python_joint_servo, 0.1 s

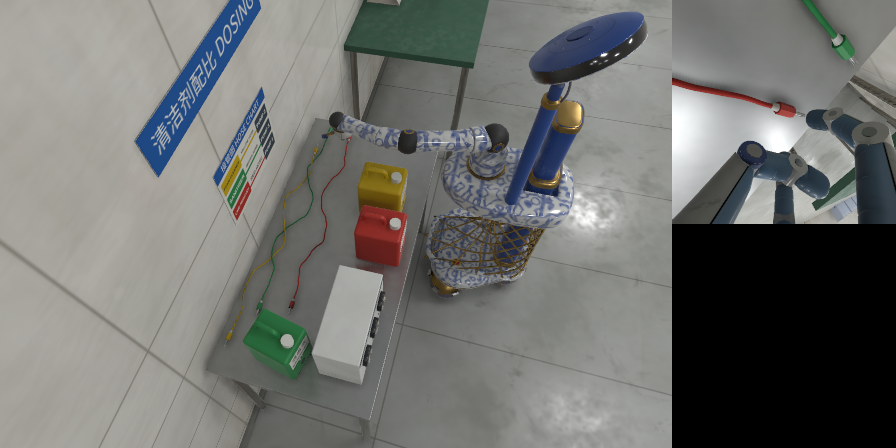R joints -27 83 -72 50 44 70 73, 697 -81 866, 4 -49 -87, 6 -87 49, 46, tips 0 29 102, 28 16 146, -28 16 146. Torso joints 534. Base. Camera 168 1367 2559, 22 -48 -85, -95 -30 -8
arm.servo_j([-0.471, 1.446, -1.252, 0.873, 0.771, 1.223, 1.267])
arm.gripper.move(0.046)
arm.move_thumb(0.000, 0.029, 0.102)
arm.move_index(0.028, 0.016, 0.146)
arm.move_middle(-0.028, 0.016, 0.146)
torso.move(0.534)
base.move(0.000, 0.000, 0.000)

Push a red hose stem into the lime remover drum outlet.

arm.servo_j([-0.444, 1.467, -1.259, 0.807, 0.766, 1.266, 1.344])
